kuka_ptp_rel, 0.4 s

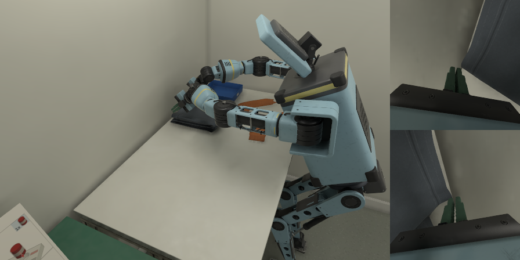R joints 116 24 -93 61 63 -56 -43, 774 -195 90, 61 0 -79, 79 0 61, 6. L joints 112 -5 -89 43 42 -59 -27, 774 -14 93, 74 3 -67, -67 1 -74, 3. Torso joints 372. Base. Camera 67 1147 839, 37 -75 -55, -90 -43 -2

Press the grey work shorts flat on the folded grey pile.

R: PTP_REL {A1 -0.78, A2 -0.30, A3 -0.06, A4 -0.64, A5 -0.45, A6 0.73, A7 0.05}
R: GRIP(7.8)
L: PTP_REL {A1 -0.65, A2 -0.29, A3 -0.20, A4 -0.53, A5 -0.51, A6 0.56, A7 0.31}
L: GRIP(6.6)
